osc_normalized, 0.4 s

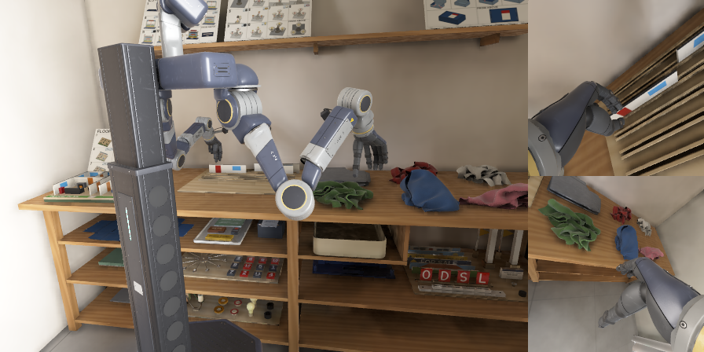R 351 -461 224, 0 0 -100, 100 0 0, 96, tips 15 -12 123, 21 106 124, 4 106 125, -13 107 122, -28 104 102. L 590 481 101, 0 0 -100, -88 -47 0, 14, tips 15 -32 125, 23 -62 125, 7 -61 126, -10 -40 66, -21 -39 59. Base. Camera -583 -866 477, 73 63 -26, 65 -76 -3

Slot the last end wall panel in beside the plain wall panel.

[0.000, -0.006, -0.003, 0.000, 0.000, 0.000, -1.00, 0.000, 0.000, 0.000, 0.000, 0.000, 0.000, 0.000, 0.000, 0.000, 0.000, 0.000, 0.000, 0.000, 0.000, 0.000, 0.000, -0.005, 0.003, 0.000, 0.000, 0.000, 0.71, 0.000, 0.000, 0.000, 0.000, 0.000, 0.000, 0.000, 0.000, 0.000, 0.000, 0.000, 0.000, 0.000, 0.000, 0.000, 0.515, -0.545, 0.001]
